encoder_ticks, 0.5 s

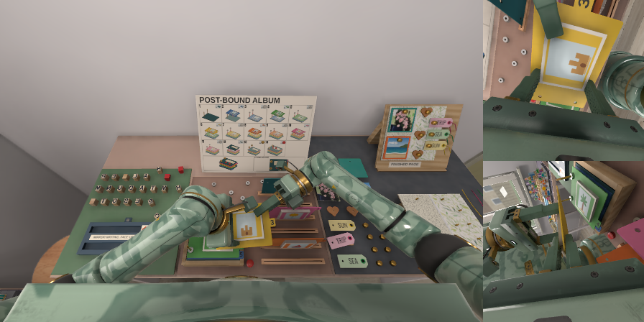R joints 27 29 -46 86 138 -98 27, 309 -49 951, -48 81 -34, 17 -29 -94, 9. L joints 13 18 -53 126 60 -118 14, 278 20 934, 17 -29 -94, -99 -6 -16, 75. Torso joints 445. Base. Head 0 54. Camera 107 0 1473, 58 0 -81, 0 -100 0
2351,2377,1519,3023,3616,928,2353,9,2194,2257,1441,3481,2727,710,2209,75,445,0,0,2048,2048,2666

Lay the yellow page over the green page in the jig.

2352,2377,1519,3023,3616,928,2354,25,2194,2258,1441,3480,2726,712,2207,60,445,0,0,2048,2050,2666
